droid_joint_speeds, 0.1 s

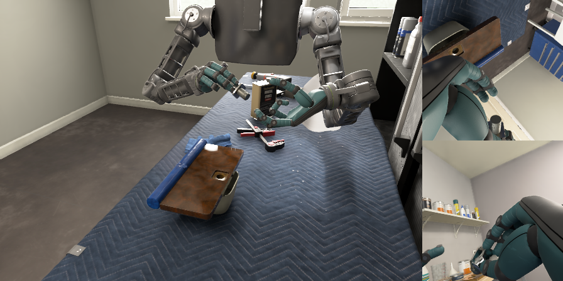R joints 31 24 -48 112 -30 -22 108, 569 63 315, 48 85 -23, 68 -19 71, 14, tips 15 33 124, 24 62 125, 5 62 125, -10 42 56. L joints 23 16 3 102 83 -79 118, 589 151 302, 25 -88 40, -32 32 89, 64, tips 15 -7 125, 24 -86 125, 7 -86 125, -10 -41 66. Torso joints 285. Camera 1249 249 530, -84 -30 -46, -34 94 -1

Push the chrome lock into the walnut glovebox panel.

[1.00, 0.61, -0.83, -0.27, 0.82, 0.57, -0.27, 1.00, 0.000, 0.000, 0.000, 0.000, 0.000, 0.000, 0.000, 0.000, 0.000, 0.000, 0.000, 0.000, -0.04, 0.23, -0.14, 0.01, -0.02, -0.31, -0.02, 0.34, 0.000, 0.000, 0.000, 0.000, 0.000, 0.000, 0.000, 0.000, 0.000, 0.000, 0.000, 0.000, 0.001]
